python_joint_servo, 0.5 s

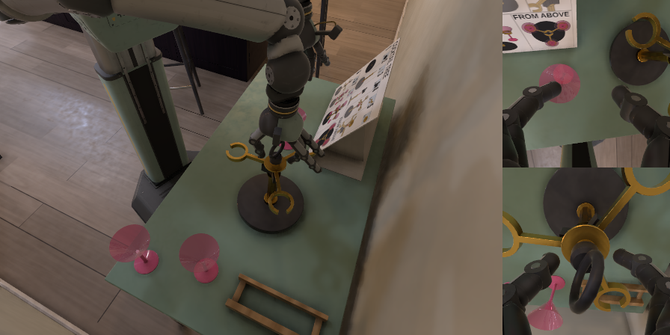R joints 110 -3 -120 67 -69 30 127, 607 13 231, 0 0 -100, 85 53 0, 53, tips 0 -36 145, 23 102 129, 0 35 146, -23 99 132. L joints 125 44 -115 123 -72 4 -90, 519 202 302, 30 -2 -95, 21 -97 9, 50, tips 0 35 145, 23 -99 132, 0 -33 146, -23 -102 129. Torso joints 766. Base. Camera 869 -332 761, -42 42 -80, 69 72 1
right.servo_j([1.922, -0.048, -2.100, 1.162, -1.201, 0.528, 2.225])
right.gripper.move(0.053)
right.move_thumb(0.000, -0.036, 0.145)
right.move_index(0.023, 0.102, 0.129)
right.move_middle(0.000, 0.035, 0.146)
right.move_ring(-0.023, 0.099, 0.132)
left.servo_j([2.185, 0.774, -2.002, 2.148, -1.254, 0.070, -1.578])
left.gripper.move(0.050)
left.move_thumb(0.000, 0.035, 0.145)
left.move_index(0.023, -0.099, 0.132)
left.move_middle(0.000, -0.033, 0.146)
left.move_ring(-0.023, -0.102, 0.129)
torso.move(0.766)
base.move(0.000, 0.000, 0.000)

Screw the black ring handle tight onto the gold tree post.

right.servo_j([2.052, -0.107, -2.341, 1.254, -0.900, 0.697, 1.252])
right.gripper.move(0.054)
right.move_index(0.023, 0.102, 0.130)
right.move_ring(-0.023, 0.103, 0.129)
left.move_index(0.023, -0.103, 0.128)
